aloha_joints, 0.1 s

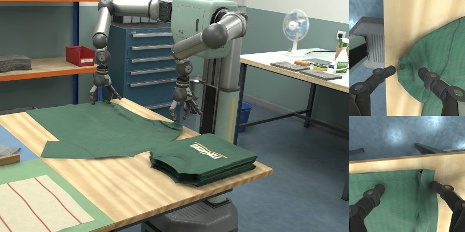R joints 90 58 -122 113 -60 -13 -38, 418 -318 18, 0 -1 -100, -100 1 0, 73, tips 0 -46 145, 23 103 129, 0 45 146, -23 101 131. L joints 91 36 -122 139 -68 -22 9, 292 170 60, 0 1 -100, 100 1 0, 35, tips 0 27 145, 23 -103 129, 0 -26 147, -23 -102 129. Torso joints 773. Base. Camera 1603 1670 733, -61 -72 -32, -78 63 8
[1.588, 0.632, -2.126, 2.425, -1.189, -0.392, 0.151, 0.28, 0.000, 0.027, 0.145, 0.023, -0.103, 0.129, 0.000, -0.026, 0.147, -0.023, -0.102, 0.129, 1.576, 1.010, -2.135, 1.975, -1.053, -0.219, -0.655, 0.58, 0.000, -0.046, 0.145, 0.023, 0.103, 0.129, 0.000, 0.045, 0.146, -0.023, 0.101, 0.131, 0.773, 0.000, 0.000, 0.000]

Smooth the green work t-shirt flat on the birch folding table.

[1.589, 0.632, -2.126, 2.425, -1.189, -0.390, 0.152, 0.28, 0.000, 0.027, 0.145, 0.023, -0.103, 0.128, 0.000, -0.026, 0.147, -0.023, -0.103, 0.129, 1.570, 1.010, -2.138, 1.977, -1.050, -0.222, -0.655, 0.71, 0.000, -0.057, 0.144, 0.023, 0.103, 0.129, 0.000, 0.055, 0.147, -0.023, 0.104, 0.128, 0.772, 0.000, 0.000, 0.000]
